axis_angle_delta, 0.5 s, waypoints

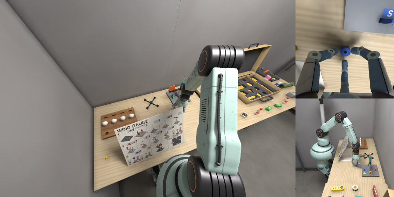R 416 -201 35, -1 0 -100, -38 -92 1, 37, tips 0 -26 146, 23 14 146, -23 13 147. Base. Camera 43 189 771, 60 -17 -78, -27 -96 0

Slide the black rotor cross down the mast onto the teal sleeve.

position: 5.6 8.5 5.9; rotation: 0.03 -0.01 1.00 33.0; gripper: 3.7; thumb: 0.0 0.1 0.0; index: -0.1 0.0 0.0; middle: 0.0 0.0 0.0
base: 0.0 0.0 0.0
